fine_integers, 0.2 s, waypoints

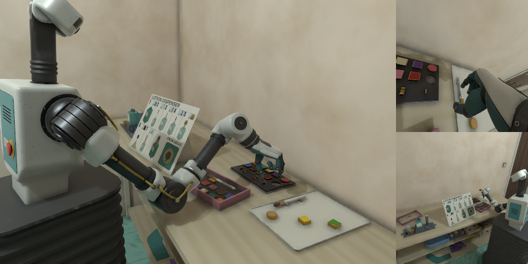R 600 -376 94, 10 -11 -99, 68 -72 15, 26, tips 15 19 124, 15 75 125, 6 44 74, -10 40 66, -21 39 60. Base. Camera -221 -853 534, 67 68 -30, 72 -70 1
59993,-37644,9442,27913,11032,748,2557,1499,1907,12404,1485,7534,12513,579,4394,7390,-978,3989,6610,-2109,3879,5988,0,0,0

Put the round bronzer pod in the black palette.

57501,-39468,9461,28864,9433,2239,2529,1488,1906,12404,1467,7523,12509,567,4402,7409,-985,4035,6541,-2081,3868,5989,0,0,1
